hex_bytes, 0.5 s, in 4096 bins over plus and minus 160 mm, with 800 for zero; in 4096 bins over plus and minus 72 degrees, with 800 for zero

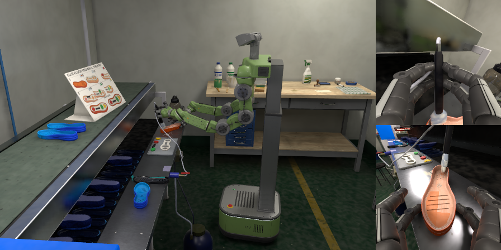R -102 838 2423, -55 35 -76, -81 0 59, 111, tips 18 -65 146, 18 62 147, -18 40 146, -18 -40 147. L -228 693 2309, -66 10 74, 71 -23 66, 9, tips 19 13 145, 18 -13 145, -18 -13 145, -18 15 146. Base. Camera 869, 0 33 94, 100 1 0

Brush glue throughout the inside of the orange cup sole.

8008008008008008001FE8008008008008008008008008008008008007A2B987FF7D9816725FFF800800800800800800800800800800800800800800800
